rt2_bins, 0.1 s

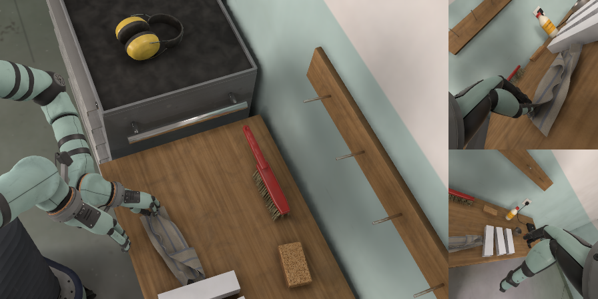R 460 80 1214, 0 0 -100, 100 0 0, 81, tips 13 -10 103, 18 89 104, 3 90 105. L 447 288 865, 31 16 -94, -84 -42 -35, 0, tips 15 -33 105, 17 -44 106, 4 -39 106. Camera 760 -220 2244, -13 48 -87, 92 38 7

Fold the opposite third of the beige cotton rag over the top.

0 128 128 128 128 128 128 0 128 128 128 128 128 128 128 128 128 127 127 125 129 127 127 255 128 128 128 128 128 128 128 128 128
